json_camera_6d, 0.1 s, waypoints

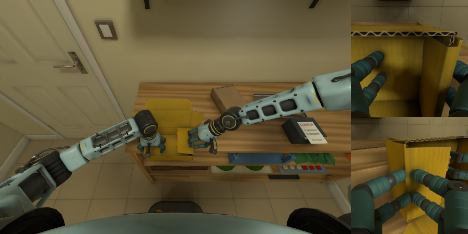R 78 113 615, -51 49 70, -86 -30 -41, 6, tips 18 -11 128, 19 11 128, -19 9 127, -19 -6 125. L -109 146 663, -3 58 82, -100 -2 -2, 68, tips 18 43 131, 19 -42 131, -19 -43 131, -19 43 131. Base. Head 0 54. Camera 1502, 0 -58 -81
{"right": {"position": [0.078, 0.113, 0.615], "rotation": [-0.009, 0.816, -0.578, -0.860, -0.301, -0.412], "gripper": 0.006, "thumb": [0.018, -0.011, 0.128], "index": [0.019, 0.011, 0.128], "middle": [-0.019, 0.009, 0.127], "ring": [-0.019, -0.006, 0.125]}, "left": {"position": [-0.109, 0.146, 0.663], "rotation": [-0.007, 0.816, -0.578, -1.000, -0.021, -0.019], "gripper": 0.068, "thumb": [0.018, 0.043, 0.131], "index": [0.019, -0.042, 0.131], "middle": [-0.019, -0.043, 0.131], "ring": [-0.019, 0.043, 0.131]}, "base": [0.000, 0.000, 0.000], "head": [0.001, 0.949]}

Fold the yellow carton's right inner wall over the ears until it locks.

{"right": {"position": [0.072, 0.119, 0.623], "rotation": [-0.008, 0.811, -0.585, -0.944, -0.199, -0.262], "gripper": 0.000, "thumb": [0.018, -0.006, 0.126], "index": [0.019, 0.000, 0.123], "middle": [-0.019, 0.000, 0.123], "ring": [-0.019, 0.001, 0.124]}, "left": {"position": [-0.109, 0.151, 0.670], "rotation": [0.001, 0.816, -0.578, -0.999, -0.026, -0.040], "gripper": 0.077, "thumb": [0.018, 0.043, 0.131], "index": [0.019, -0.050, 0.131], "middle": [-0.019, -0.042, 0.131], "ring": [-0.019, 0.043, 0.131]}, "base": [0.000, 0.001, 0.001], "head": [0.010, 0.944]}
